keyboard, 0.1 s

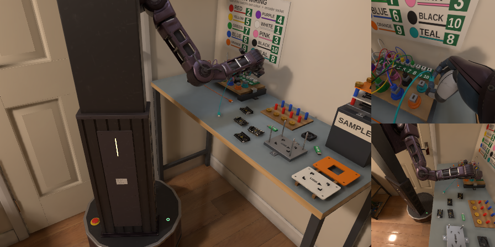R 314 521 1292, -30 80 51, 84 -3 54, 3, tips 15 28 90, 16 49 92, 5 38 53, -8 36 46, -18 35 43. Base. Camera 1446, 0 53 85, 100 -1 0

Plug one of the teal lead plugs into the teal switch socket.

> d1 f9 w7 e1 j1 x3
